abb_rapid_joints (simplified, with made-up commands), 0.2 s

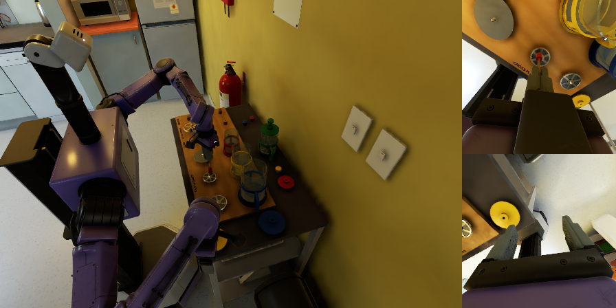R joints 150 106 47 136 35 143 0, 329 -371 118, 0 0 -100, -35 -94 0, 81. L joints 111 25 81 108 -40 -102 142, 411 17 131, 0 0 -100, 50 -86 0, 5. Torso joints 666. Base. Camera 321 -675 818, 19 69 -70, 96 -29 -3
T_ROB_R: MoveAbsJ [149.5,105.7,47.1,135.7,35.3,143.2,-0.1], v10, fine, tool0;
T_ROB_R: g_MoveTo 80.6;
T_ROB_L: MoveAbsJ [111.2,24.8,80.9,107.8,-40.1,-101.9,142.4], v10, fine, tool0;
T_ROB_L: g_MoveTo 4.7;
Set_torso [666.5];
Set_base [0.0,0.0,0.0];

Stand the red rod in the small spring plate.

T_ROB_R: MoveAbsJ [149.4,105.8,47.2,135.8,35.2,143.3,-0.2], v10, fine, tool0;
T_ROB_L: MoveAbsJ [111.3,23.2,80.7,108.0,-40.6,-100.8,143.5], v50, fine, tool0;
T_ROB_L: g_MoveTo 0.0;
Set_base [0.1,0.0,0.0];
